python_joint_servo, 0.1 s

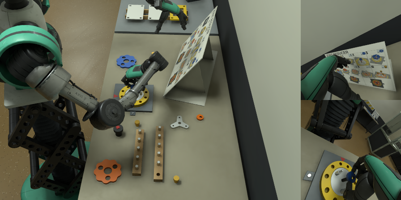R joints 43 24 -54 84 86 -94 -96, 381 -34 65, 2 10 -99, -77 63 5, 15, tips 17 25 106, 17 67 108, 6 44 71, -10 41 63, -21 39 57. L joints 101 24 -92 90 65 -78 70, 555 7 313, 0 0 -100, -100 0 0, 96, tips 15 12 123, 21 -106 124, 4 -106 125, -13 -107 122, -28 -104 102. Torso joints 362. Base. Camera 141 -1041 1051, 21 67 -72, 95 -30 0
right.servo_j([0.754, 0.424, -0.937, 1.469, 1.503, -1.633, -1.673])
right.gripper.move(0.015)
right.move_thumb(0.017, 0.025, 0.106)
right.move_index(0.017, 0.067, 0.108)
right.move_middle(0.006, 0.044, 0.071)
right.move_ring(-0.010, 0.041, 0.063)
right.move_little(-0.021, 0.039, 0.057)
left.servo_j([1.771, 0.414, -1.608, 1.573, 1.130, -1.354, 1.217])
left.gripper.move(0.096)
left.move_thumb(0.015, 0.012, 0.123)
left.move_index(0.021, -0.106, 0.124)
left.move_middle(0.004, -0.106, 0.125)
left.move_ring(-0.013, -0.107, 0.122)
left.move_little(-0.028, -0.104, 0.102)
torso.move(0.362)
base.move(0.000, 0.000, 0.000)

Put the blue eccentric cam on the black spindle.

right.servo_j([0.747, 0.421, -0.939, 1.462, 1.499, -1.623, -1.682])
right.gripper.move(0.014)
right.move_thumb(0.017, 0.026, 0.106)
right.move_index(0.017, 0.066, 0.107)
